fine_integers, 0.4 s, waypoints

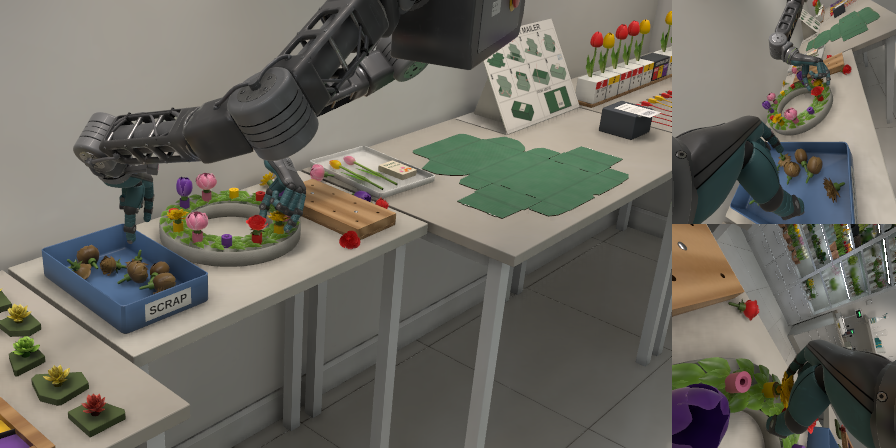R 324 66 66, 14 48 -87, -96 27 -1, 38, tips 15 10 125, 15 83 125, 7 44 75, -10 40 66. L 418 398 167, 0 -1 -100, -32 95 -1, 48, tips 15 -4 124, 15 -89 125, 6 -44 74, -10 -40 66. Base. Camera -508 1560 866, 38 -82 -43, -90 -44 4
32371,6613,6599,-16296,21433,4227,3815,1453,1011,12453,1457,8279,12538,655,4371,7450,-983,4038,6579,41833,39833,16662,-5052,30995,-94,4766,1479,-374,12430,1509,-8922,12504,644,-4357,7395,-975,-4050,6563,0,0,0

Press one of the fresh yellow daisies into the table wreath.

32100,6258,5199,-16296,21445,4254,3864,1461,1033,12449,1463,8273,12532,658,4375,7375,-981,4038,6589,41789,39812,16747,-5051,31000,-101,4760,1480,-326,12428,1517,-8991,12570,645,-4362,7384,-975,-4020,6539,-4,0,0
